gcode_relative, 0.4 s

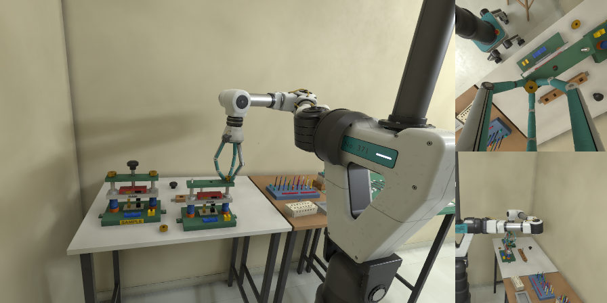R 189 -437 182, 0 0 -100, 42 -91 0, 23, tips 0 -18 199, 16 9 199, -15 11 199. Base. Camera 445 305 515, -30 -91 -28, -96 28 10

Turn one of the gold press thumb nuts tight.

G91 G1 X0.2 Y-0.2 Z0.3 A0.0 B0.2 C-51.3 S8.6
M100 (thumb) 0.0 -2.9 1.4
M100 (index) 3.6 2.0 1.3
M100 (middle) -4.0 0.5 1.1
